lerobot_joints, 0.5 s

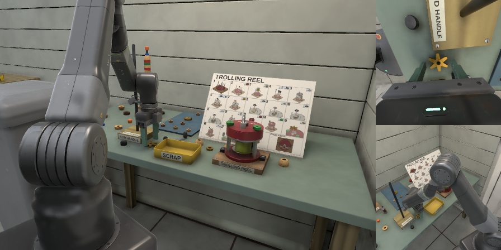R joints -41 47 87 0 46 -65, 485 281 26, 0 0 -100, 96 27 0, 64. Torso joints 362. Base. Camera -113 -454 417, 70 63 -33, 67 -74 2
{"j1.pos": -40.8, "j2.pos": 46.9, "j3.pos": 86.9, "j4.pos": -0.2, "j5.pos": 46.4, "j6.pos": -64.6, "grip.pos": 59, "t1.pos": 361.8, "forward.pos": 0.0, "left.pos": 0.0, "turn_left.pos": 0.0}

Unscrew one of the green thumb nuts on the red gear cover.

{"j1.pos": -39.4, "j2.pos": 40.4, "j3.pos": 86.0, "j4.pos": -0.2, "j5.pos": 53.5, "j6.pos": -26.2, "grip.pos": 28, "t1.pos": 361.8, "forward.pos": 0.0, "left.pos": 0.0, "turn_left.pos": 0.0}
